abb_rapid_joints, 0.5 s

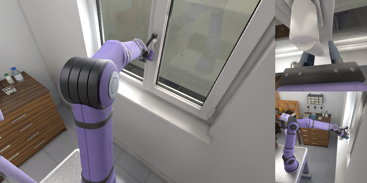R joints -45 13 -24 99 -45 21 -120, 877 157 1382, 84 1 -55, 0 -100 -1, 40. Camera 186 -204 1816, 62 38 -69, 58 -82 6
MoveAbsJ [-44.9,12.9,-23.8,99.3,-44.6,21.0,-120.4], vmax, fine, tool0;
g_MoveTo 39.5;

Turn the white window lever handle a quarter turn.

MoveAbsJ [-45.1,13.2,-24.2,99.2,-45.4,20.8,-119.8], vmax, fine, tool0;
g_MoveTo 0.0;
